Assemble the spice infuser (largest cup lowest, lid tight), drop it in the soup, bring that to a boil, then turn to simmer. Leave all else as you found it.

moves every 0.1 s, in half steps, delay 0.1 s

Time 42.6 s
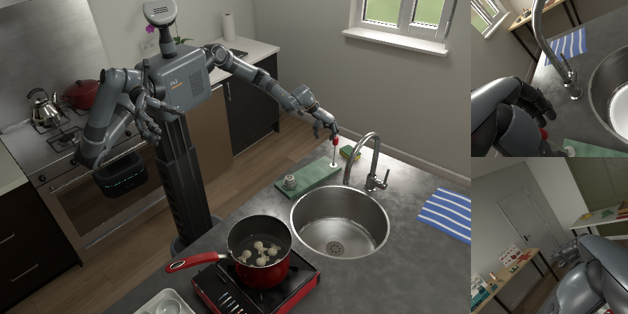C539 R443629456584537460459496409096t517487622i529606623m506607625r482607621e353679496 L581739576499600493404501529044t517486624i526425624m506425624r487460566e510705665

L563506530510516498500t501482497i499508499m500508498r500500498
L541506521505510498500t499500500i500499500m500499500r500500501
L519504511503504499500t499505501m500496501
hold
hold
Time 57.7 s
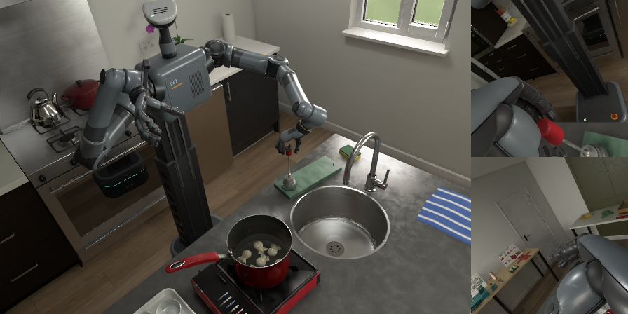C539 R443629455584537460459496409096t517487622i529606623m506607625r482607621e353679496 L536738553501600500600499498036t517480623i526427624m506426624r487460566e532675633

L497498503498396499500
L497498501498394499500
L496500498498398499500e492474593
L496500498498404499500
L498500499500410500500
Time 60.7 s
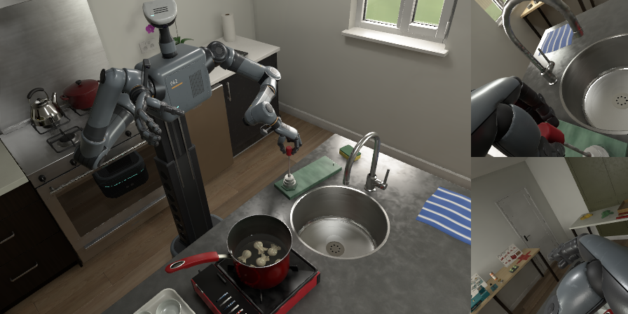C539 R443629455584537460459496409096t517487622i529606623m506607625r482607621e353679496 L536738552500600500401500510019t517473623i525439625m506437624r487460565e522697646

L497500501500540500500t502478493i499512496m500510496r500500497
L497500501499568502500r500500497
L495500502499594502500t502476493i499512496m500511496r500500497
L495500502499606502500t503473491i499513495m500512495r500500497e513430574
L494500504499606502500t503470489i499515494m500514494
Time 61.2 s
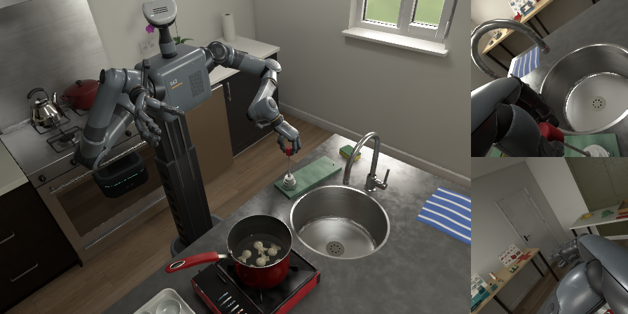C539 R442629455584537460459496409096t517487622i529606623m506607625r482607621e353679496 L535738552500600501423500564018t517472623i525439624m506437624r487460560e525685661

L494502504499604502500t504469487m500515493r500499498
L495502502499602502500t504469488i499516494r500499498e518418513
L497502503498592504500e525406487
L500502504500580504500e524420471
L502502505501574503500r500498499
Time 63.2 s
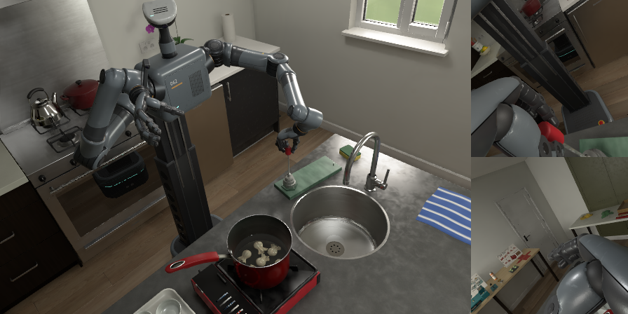C539 R442629455584537460459496409096t517487622i529606623m506607625r482607621e353679496 L535738555500600500587500451021t517474624i525438625m506436624r486457556e531670622

Lt500502500i500497500m500498500
Lt500507500i501491500m500492500r500501503
Lt500507500i501491500r500501505
Lt500504500r500501505
L499500502500498500500t501500500r500501505
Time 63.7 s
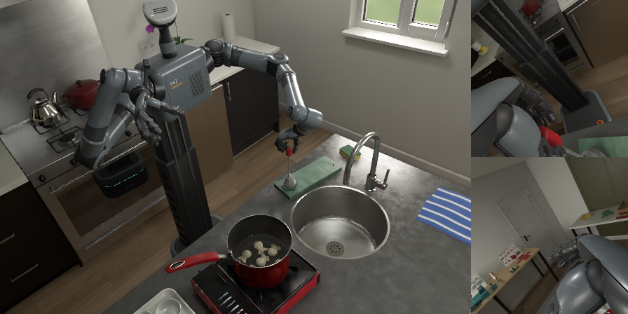C539 R443629455584537460459496409096t517487622i529606623m506607625r482607621e353679496 L535738555500600500588500452036t516481624i526429625m506428625r487458560e531670622

L500500500500480500500t500499500r500501505
L498500499500458500500r500501504
L498500499500432500500t500499500
L501500498500410500500e509494572
L501500498500398500500r500500501
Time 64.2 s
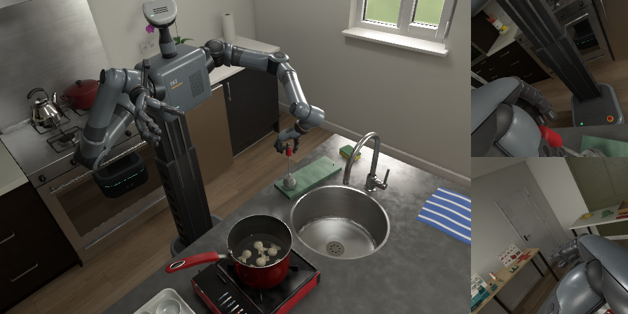C539 R443629455584537460459496409096t517487622i529606623m506607625r482607621e353679496 L535738555501600500599500488036t517480624i526427625m506427625r487459566e533670631

L500498500498396499500
L498498499498394499500e498480598
L498500499498396499500
L498500499498404499500
L498500499500412500500
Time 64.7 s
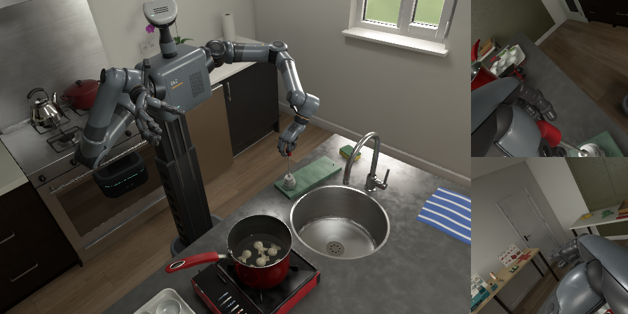C539 R443629456584537460459496409096t517487622i529606623m506607625r482607621e353679496 L535738555501600501566499575036t517480624i526427625m506427625r487459567e532665654

L499500497498418499500
L497500497498424499500
L497498497498428499500
L496500498498426499500
L496500498498420499500
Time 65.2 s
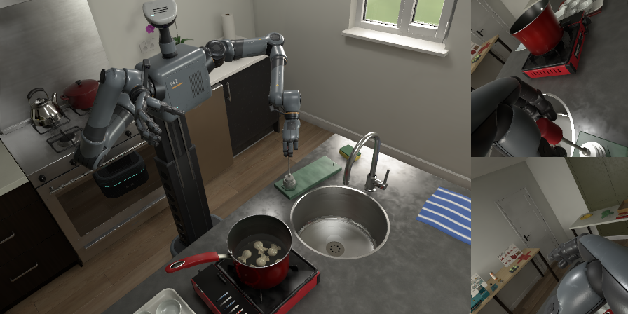C539 R443629455584537460459496409096t517487622i529606623m506607625r482607621e353679496 L535738554500600501499499600036t517480624i526427625m506427625r487459567e529664664

L499498497499414497500
L502498496499406497500
L502500495499398497500
L502500495499396497500
L502500496501398498500e496564426
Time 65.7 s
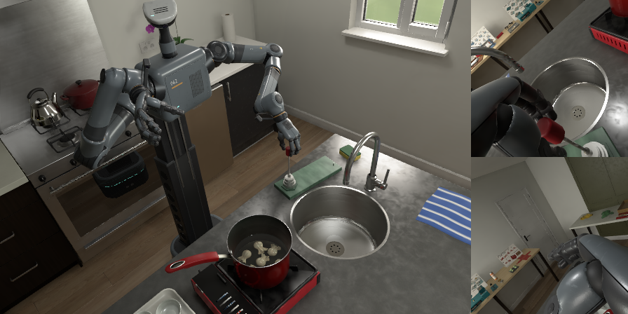C539 R443629456584537460459496409096t517487622i529606623m506607625r482607621e353679496 L535738553500600500423500564036t517480624i526427625m506427625r487459567e527682658

L503500499503414499500
L500500500503436499500t500497500i500503500m500502500
L499500502503464499500t500495500i499506500m500505500
L499500502t500495500
L499500502500498500500t500495500i499506500m500505500
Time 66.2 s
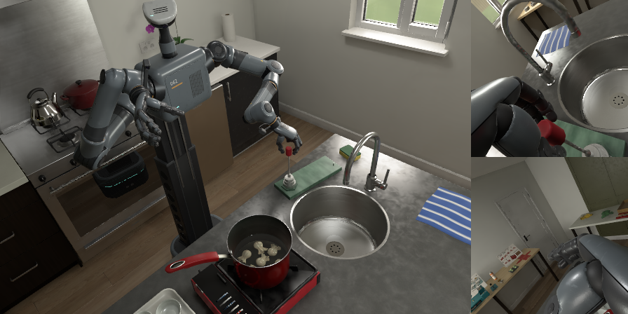C539 R442629455584537460459496409096t517487622i529606623m506607625r482607621e353679496 L535738553500600500401500510029t517476624i525431625m506430625r487459567e526690646

Lt500496500i499506500m500505500
L500500500t500496500i500503500m500505500
Lt500501500i500500499m500505500
Lm500505500
Lt500494499i500505499m500502499
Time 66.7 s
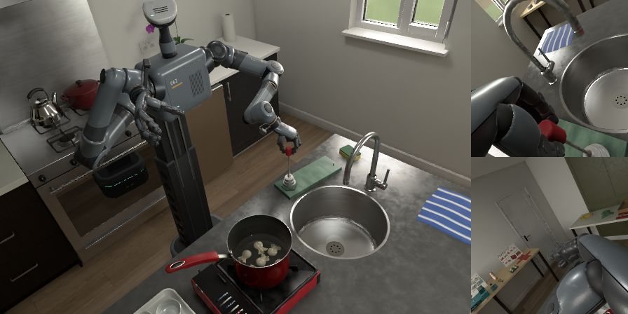C539 R443629455584537460459496409096t517487622i529606623m506607625r482607621e353679496 L535738553500600500401500510022t517474624i525434625m506436625r487459567e526690646

Lt502480495i499511498m500506497r500500498
Lt503473491i499514496m500509495r500500497
Lr500500497
Li499514495m500510495r500500497
L500500500500502500500t503475491i499515495m500511495r500500497
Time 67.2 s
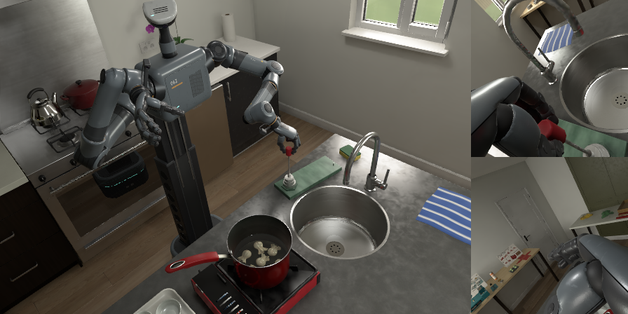C539 R443629455584537460459496409096t517487622i529606623m506607625r482607621e353679496 L535738553500600500401500510018t517471623i525436625m506438624r487459563e526690646

L500500500500516500500t503474491r500500497
L499500502500538500500i499516495r500500497
L499500502500568500500t503473490m500512495e510456557
L499502502500592500500t504472490r500499497
L499502502501604503500t504469488i499518494m500513494
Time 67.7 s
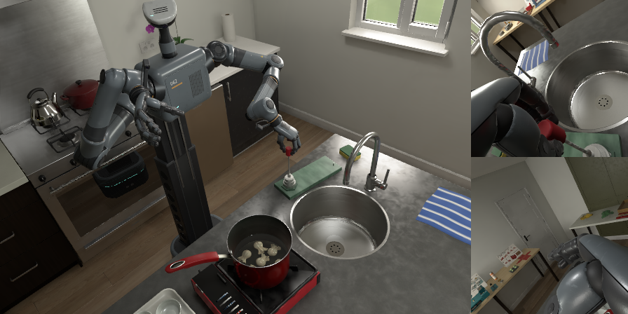C539 R442629455584537460459496409096t517487622i529606623m506607625r482607621e353679496 L535738553501600500416501554018t516471623i525436625m506438624r487459559e527682657

L498502504501606503500t505467486i498519493m500515493r500499498
L499502502499604502500r500499499e507426534
L499504502499600502500r500499499e516406503
L502504501501588503500e520402480
L505504502501574503500e517424466
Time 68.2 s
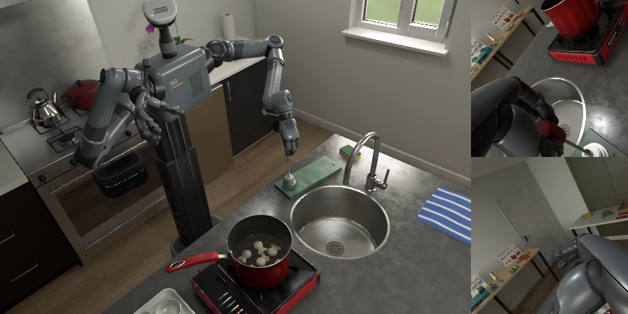C539 R442629456584537460459496409096t517487622i529606623m506607625r482607621e353679496 L535738553501600500486500599018t516471623i525436625m506438624r486457557e529666664

L503504503501566503500
L501504503501566503500
L500504504502570501500e511506461
L498504504502572501500
L499504502501582503500
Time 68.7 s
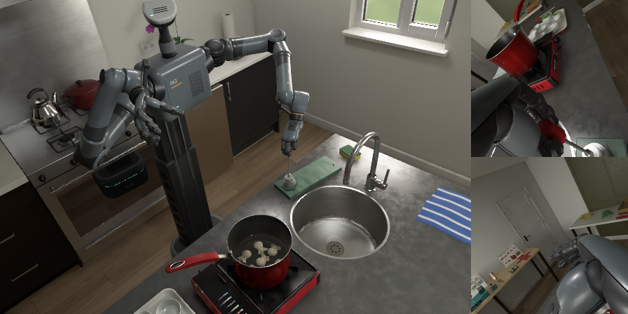C539 R442629456584537460459496409096t517487622i529606623m506607625r482607621e353679496 L535738553501600499554500584017t516471623i525436625m506438624r486457556e533657653

L502504501503596503500e508538427
L502504501502604501500
L500504500502608501500e500526402
L500502500503608499500
L502502501503608499500
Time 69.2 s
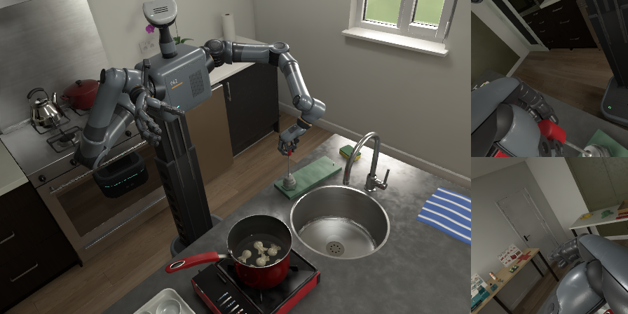C539 R443629455584537460459496409096t517487622i529606623m506607625r482607621e353679496 L535738553500600499600500506017t516471623i525436625m506438624r486457556e533665631

L501502503503594499500e486508417
L501502503503570499500
L501502503503544499500t502483495i499510497m500508497
Lt500499500i500501500m500501500
Lt500501500i500499500m500499500
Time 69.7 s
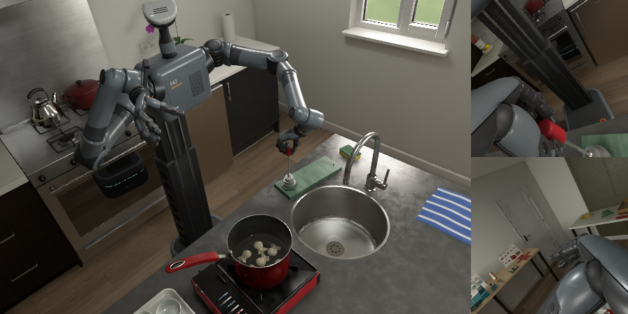C539 R442629455584537460459496409096t517487622i529606623m506607625r482607621e353679496 L535738553499600499588500452019t516472624i525435625m506437624r486457556e531666618

L501502503501500498500t500501500i500498500m500498500
Lt500501500i500498500m500498500
L502502501t500502500i500497500m500497500
Lt501507500i501493500m500491500r500501504
Lm500491500r500501505
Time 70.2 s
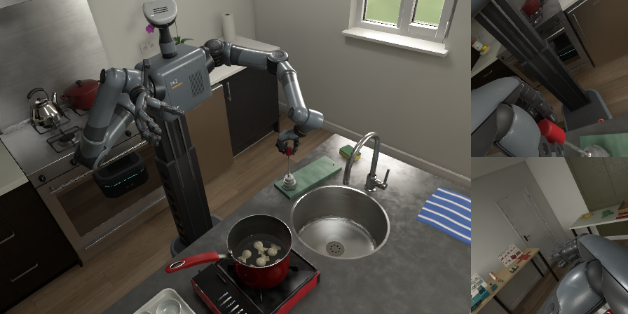C539 R443629455584537460459496409096t517487622i529606623m506607625r482607621e353679496 L535738553500600500588500452028t516476624i526431625m506432624r487458557e531666618

Lt501504500m500495500r500501505
Lr500501505
L500500500500494500500r500501505
L500500500500474500500t500499500
L501500503500448500500
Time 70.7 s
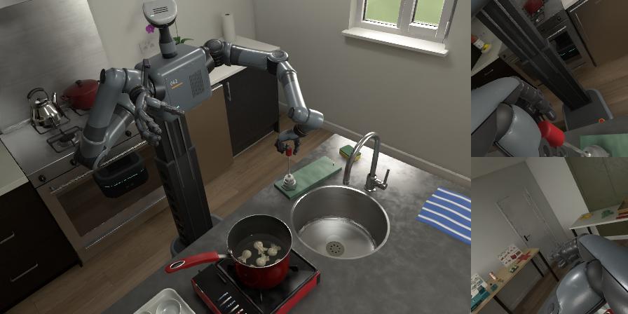C539 R443629455584537460459496409096t517487622i529606623m506607625r482607621e353679496 L535738553500600500590500456037t517480624i526426625m506427625r487459565e531666618

L500500504500422500500r500500501e514490563
L498500504500404500500
L498498505500396500500
L497498503500394500500e504474600
L496500500498394499500
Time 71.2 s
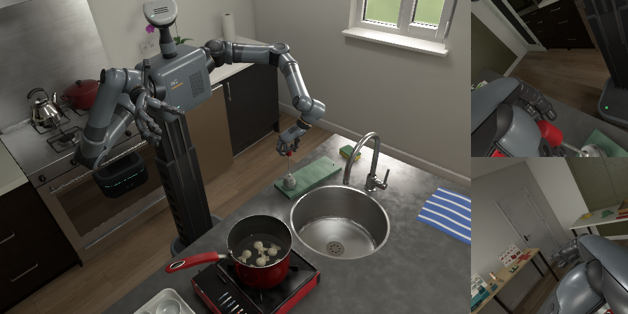C539 R443629455584537460459496409096t517487622i529606623m506607625r482607621e353679496 L535738554500600501594499534036t517479624i526426625m506427625r487460567e534664636

L496500498498400499500
L496500498498412499500e492464562
L498500499498422499500e492456542
L499500497498428499500
L499500497500436500500
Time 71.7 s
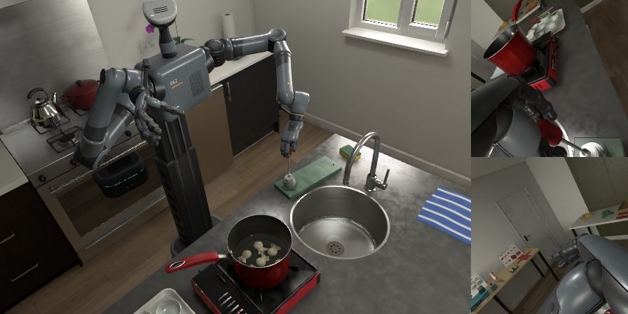C539 R443629455584537460459496409096t517487622i529606623m506607625r482607621e353679496 L535738554500600501536499593036t517479624i526426625m506427625r487460567e533654654

L496500498500440500500e493510530
Re498500499 L495498498498440499500e490546537
L496500498498430499500e485580539
L501500498499414497500
L503498497499402497500
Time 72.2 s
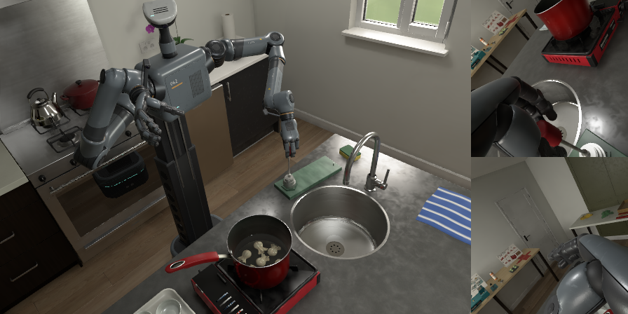C539 R443629456584537460459496409096t517487622i529606623m506607625r482607621e353679496 L534739553499600501467499594036t517479624i526426625m506427625r487460567e529665663

L504498495499396497500
L502500495499396497500
L502500496501396498500
L503500499501408498500
L500500500501428498500t500499500i500502500e501528435
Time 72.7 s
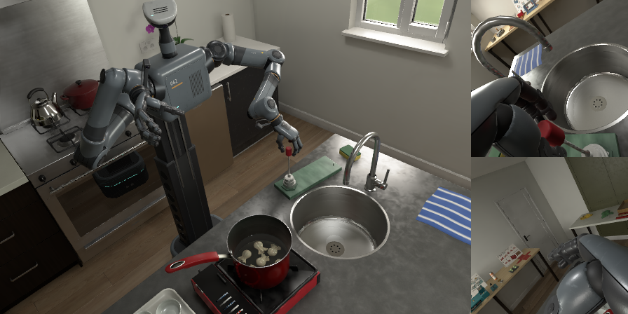C539 R443629455584537460459496409096t517487622i529606623m506607625r482607621e353679496 L535738553499600499407500537036t517479624i526426625m506427625r487460567e529680654

L500500500503454499500t500495500i499506500m500505500
Lt500495500i499506500
Lt500495500i499507500m500505500
Lt500495500i499507500m500505500
Li499507500m500505500
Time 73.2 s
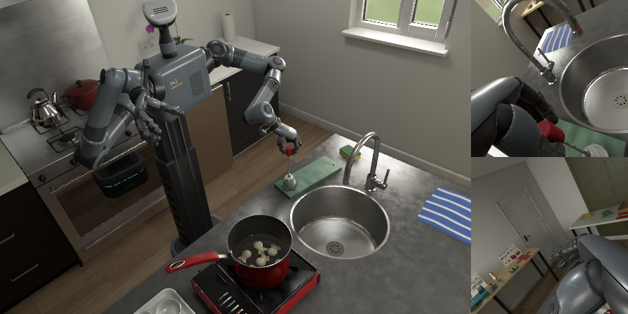C539 R443629455584537460459496409096t517487622i529606623m506607625r482607621e353679496 L535738553500600500401500510024t517474624i525434625m506432625r487460567e529684645

Lt500501500i500502499m500505500
Lt500498499i500504499m500501500
Lt501484495i499509497m500505497r500500499
Lt503472490i499514495m500510495r500500497
Lt502474492
Lr500500497
Li499514496r500500497
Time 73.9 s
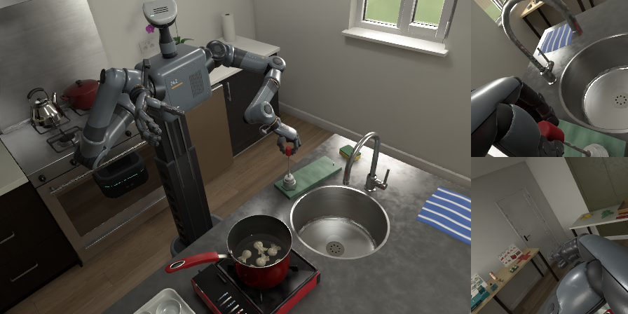C539 R443629455584537460459496409096t517487622i529606623m506607625r482607621e353679496 L535738553500600500401500510018t517472623i525438625m506436624r487459564e529684645

Lt503475491i499515495m500511495r500500497
L500500500500512500500t504474491r500500497
L499500502500530500500r500500497
L498500504500556500500t504473490i499516494m500512495
L498500504499586502500t504471489i499517494m500513495r500499498
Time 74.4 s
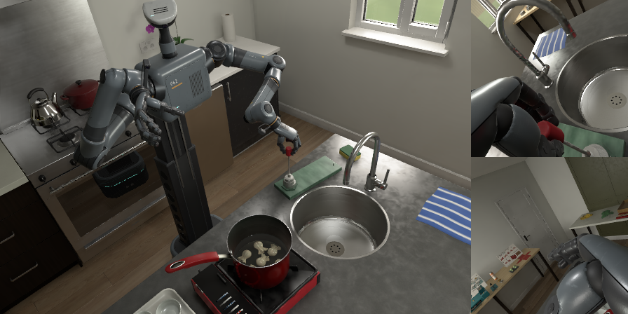C539 R443629455584537460459496409096t517487622i529606623m506607625r482607621e353679496 L535738552500600500402500521018t517471623i525437625m506436624r487459559e529682647

L498500505499602502500t504468487i499518493m500514494e500440574
L498500505499606502500r500499499
L498502505499602502500r500499499
L498502504499594502500r500499499e503436517
L500502504499586502500
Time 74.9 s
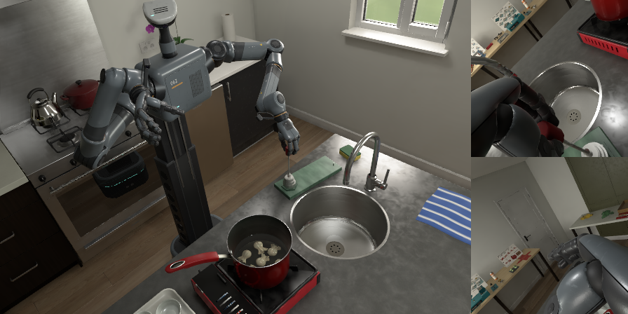C539 R443629456584537460459496409096t517487622i529606623m506607625r482607621e353679496 L534738553500600501454500589018t517471623i525438625m506436624r487458557e529668663

L503502503501576503500
L503502503501568503500
L503504503499564502500
L503504503500568500500e512490464
L500502504502572501500
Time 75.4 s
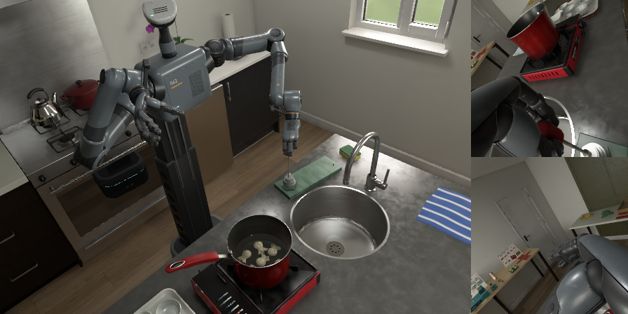C539 R442629455584537460459496409096t517487622i529606623m506607625r482607621e353679496 L535738554500600500522500598017t516471623i525438625m506436624r486457557e531656659

L501502503502576501500
L501502503501588503500e511532437
L504502502501600503500
L504502500502606501500
L504502500502606501500e498524401
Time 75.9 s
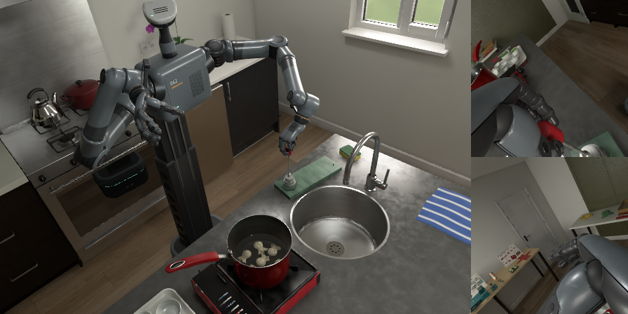C539 R443629456584537460459496409096t517487622i529606623m506607625r482607621e353679496 L535738555500600499589500546017t516471623i525438625m506436624r486457557e534663640

L504502500502608501500
L504502502501604498500
L502502501501584498500e488504429
L502502501503560499500t504474490i499515495m500512495
L504502502503532499500t502490497i500506498m500505498
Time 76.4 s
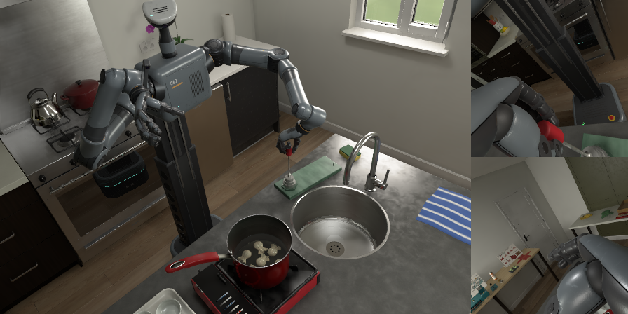C539 R442629455584537460459496409096t517487622i529606623m506607625r482607621e353679496 L536738554499600499594500465017t516471623i525438625m506436624r486457557e532665622

L504500502501512498500t500501500i500499500m500499500
Lt500501500i500499500
Lt500501500i500498500m500498500
Lt500501500i500498500m500498500
L500502500t500504500i501494500m500495500r500500501
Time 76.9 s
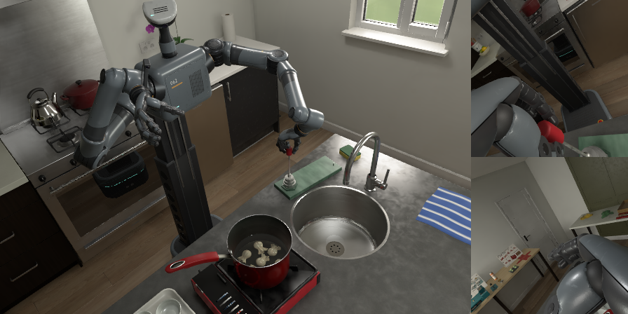C539 R443629456584537460459496409096t517487622i529606623m506607625r482607621e353679496 L536738554500600500588500452023t516474623i525435625m506434624r486457557e531665619

Lt500507500i501491500m500491500r500501505
Lt500505500i501493499m500493500r500502506
Lm500498500r500502507
Lr500501505
L499498502500484500500
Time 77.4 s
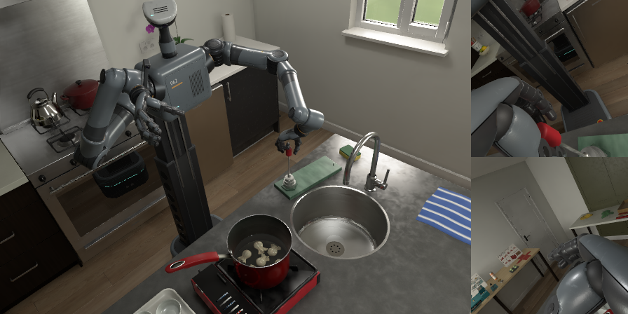C539 R443629455584537460459496409096t517487622i529606623m506607625r482607621e353679496 L536739554500600500588500452037t516480623i526427624m506426624r487460564e531666619

L497498501500460500500i500501500r500500502
L497500501500434500500
L497502503500410500500e514492572
L497500503500398500500
L497498501500396500500
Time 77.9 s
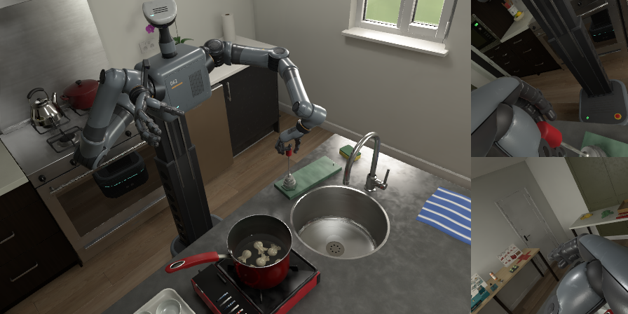C539 R443629455584537460459496409096t517487622i529606623m506607625r482607621e353679496 L535739554501600500600499506036t516480623i526427624m506427624r487460567e534664634

L496498500498396499500e501472592
L496500500498396499500
L496500498498404499500
L496500498498416499500e491458549
L499500497498426499500
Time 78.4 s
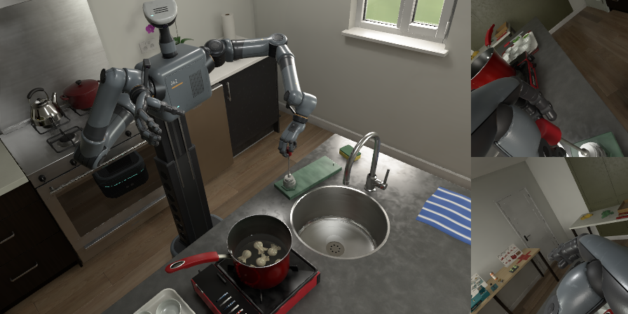C539 R443629456584537460459496409096t517487622i529606623m506607625r482607621e353679496 L535739554501600501555499584036t516480623i526427624m506427624r487460567e533656653

L499500497498432499500
L496502498500438500500
L495498498498442499500e492528532
Re498500499 L496500498498436499500e487566538
L500502500498420499500e484588530
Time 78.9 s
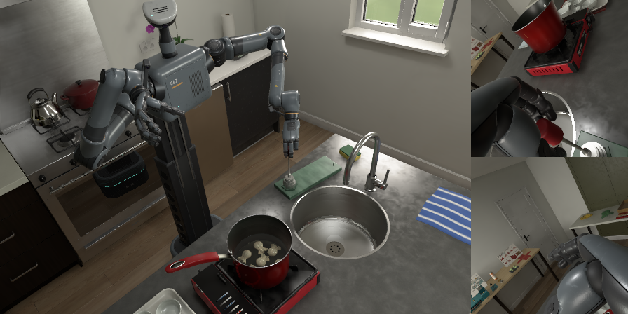C539 R443629455584537460459496409096t517487622i529606623m506607625r482607621e353679496 L534738554500600501498499600036t516480623i526427624m506427624r487460567e530658662

L503500499498408499500
L503498497499400497500
L502498495499396497500
L502498495501394498500
L502500496501398498500
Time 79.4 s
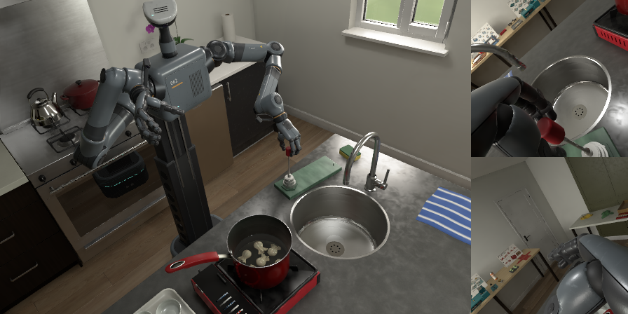C539 R443629456584537460459496409096t517487622i529606623m506607625r482607621e353679496 L535738553499600500421500561036t516480623i526427624m506427624r487460567e529678657

L501500498501418498500e501538428
L500500500503442499500t500497500i500502500m500503500
L502500501503470499500t500495500i500503500m500504500e502506466
Li500503500m500504500
Lt500496500i500503500m500504500
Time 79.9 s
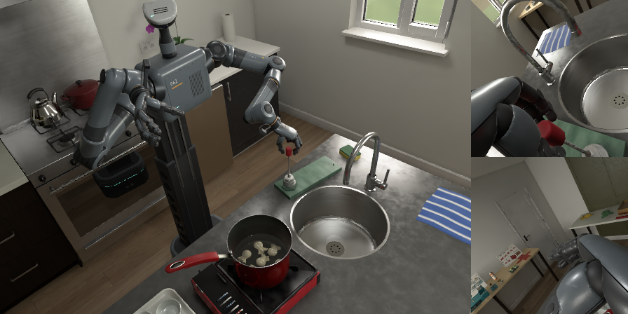C539 R443629455584537460459496409096t517487622i529606623m506607625r482607621e353679496 L535738553500600500401500510030t516476623i526430624m506430624r487460567e529684645

Lt500496500i500503500m500504500
L499500502500500500500i500503500m500504500
Lt500496500i500503500m500504500
L500500500t500502500i500503500m500505500
Li500503500m500499500
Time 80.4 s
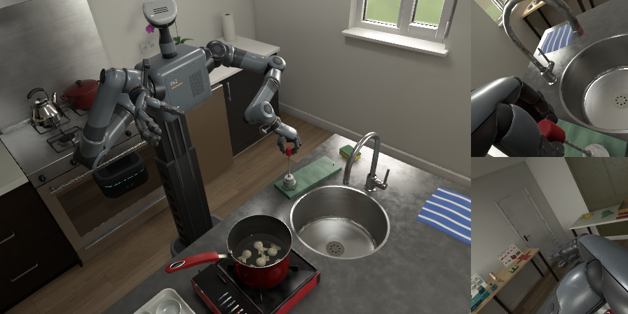C539 R443629455584537460459496409096t517487622i529606623m506607625r482607621e353679496 L535738553500600500401500510022t516474624i525434624m506436625r487460567e529684645

Li500504501
Lm500498500
Lt501492499i500502499m500505499r500500499
Lt502483496i500505497m500509497r500500497
Lm500508497
Lt501483495i499508497m500508497r500500497
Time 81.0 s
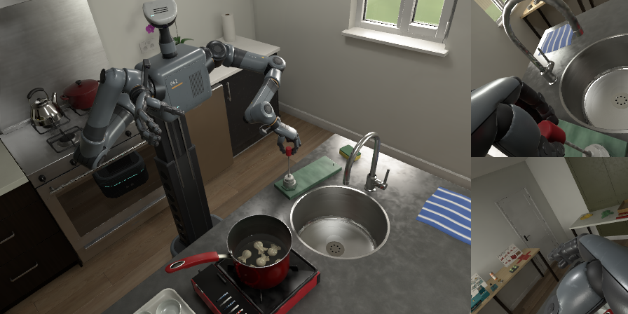C539 R443629455584537460459496409096t517487622i529606623m506607625r482607621e353679496 L535738553500600500401500510019t517472623i525436624m506437624r487460565e529684645

L500500500500512500500t502480494i499510497m500510496r500500497
L500500500500530500500t502479493i499511497m500511496r500500497
L499500502500556500500t502478493r500500497
L499500502499586502500r500500497
L499500502499602502500t502477492i499512496m500512495e501438572
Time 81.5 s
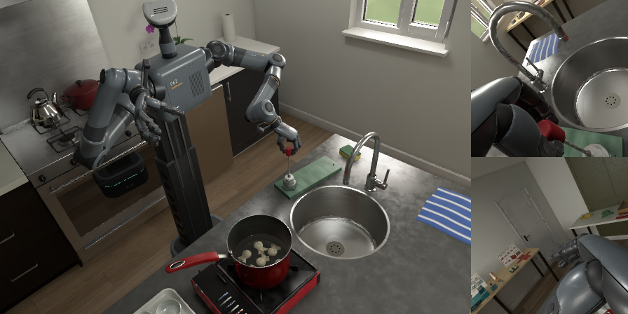C539 R442629455584537460459496409096t517487622i529606623m506607625r482607621e353679496 L535739553500600500405500533018t517472623i525436624m506437624r487460561e529681651

L497500501499606502500t503473490i499513495m500513494r500499498
L497502501499602502500t503470489i499515495m500515494
L499502502499594502500t503469488m500515493r500499499e503438517
L499502502499586502500i499515495r500499499
L501502503499576502500r500499499
